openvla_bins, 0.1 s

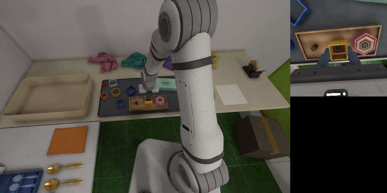R 20 12 817, 0 56 83, 100 -7 5, 45. Camera 1559, 0 -56 -83

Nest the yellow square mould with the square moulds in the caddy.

128 129 130 128 128 128 80
